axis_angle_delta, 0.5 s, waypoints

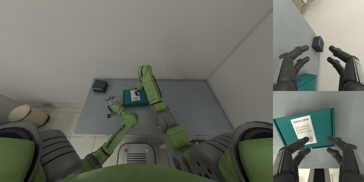R 531 -44 149, 2 3 -100, -5 -100 -4, 49, tips 18 -34 147, 18 32 147, -18 32 147, -18 -32 147. L 434 209 167, 62 70 -34, 42 7 91, 54, tips 19 36 147, 18 -34 147, -18 -34 147, -18 34 147. Base. Head 0 55. Camera 104 1 796, 57 0 -82, 0 -100 0

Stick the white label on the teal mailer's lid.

right position: 1.7 -11.4 2.0; rotation: 0.28 -0.01 -0.96 15.7; gripper: 9.0; thumb: 0.0 -2.0 0.0; index: 0.0 2.1 0.0; middle: 0.0 2.1 0.0; ring: 0.0 -2.1 0.0
left position: 0.0 -0.1 0.0; rotation: 0.97 -0.02 0.23 0.1; gripper: 9.0; thumb: 0.0 1.7 0.0; index: 0.0 -1.9 0.0; middle: 0.0 -1.9 0.0; ring: 0.0 1.9 0.0
base: 0.0 0.0 0.0
